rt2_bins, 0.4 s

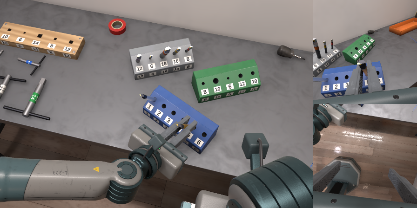R 532 -284 320, 0 0 -100, 0 -100 0, 128. L 812 -181 133, 82 -38 -43, -43 -90 0, 11. Camera 448 -198 870, 47 13 -87, 25 -97 -1

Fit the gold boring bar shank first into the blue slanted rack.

0 128 128 128 128 128 128 0 130 126 123 128 128 128 255
